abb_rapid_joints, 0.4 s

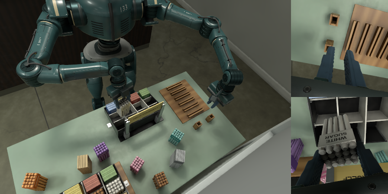R joints 83 24 -89 109 -109 85 64, 432 -23 212, 22 8 -97, -37 93 0, 53. L joints 90 50 -93 65 91 -87 -63, 559 400 221, 0 0 -100, -98 -21 0, 18. Torso joints 490. Base. Camera 865 -137 957, -49 26 -83, 32 94 10
T_ROB_R: MoveAbsJ [83.4,24.1,-88.6,109.2,-108.6,84.9,63.9], vmax, fine, tool0;
T_ROB_R: g_MoveTo 53.2;
T_ROB_L: MoveAbsJ [90.1,50.3,-93.3,64.7,91.4,-87.0,-63.4], vmax, fine, tool0;
T_ROB_L: g_MoveTo 17.9;
Set_torso [490.3];
Set_base [0.0,0.0,0.0];

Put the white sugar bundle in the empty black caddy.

T_ROB_R: MoveAbsJ [84.1,5.0,-89.2,100.0,-109.3,88.8,79.0], vmax, fine, tool0;
T_ROB_R: g_MoveTo 47.9;
T_ROB_L: MoveAbsJ [90.4,50.3,-93.3,64.7,91.5,-87.4,-63.4], vmax, fine, tool0;
Set_torso [487.2];
Set_base [-0.1,0.0,0.0];
